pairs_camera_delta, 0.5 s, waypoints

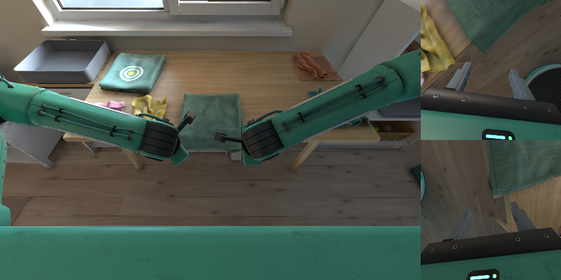R 114 26 597, 0 13 99, 0 -99 13, 71. L -110 26 596, 1 12 99, 64 76 -10, 70. Base. Head 0 54. Camera 1363, 0 -58 -81

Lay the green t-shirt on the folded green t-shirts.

R: position x=+0 y=+1 z=+4 rotation rx=+2.2 ry=+0.0 rz=+0.0 | L: position x=+0 y=+0 z=+2 rotation rx=+1.7 ry=-0.3 rz=+1.9 | base forward=-1 left=+0 turn_left=+0.0
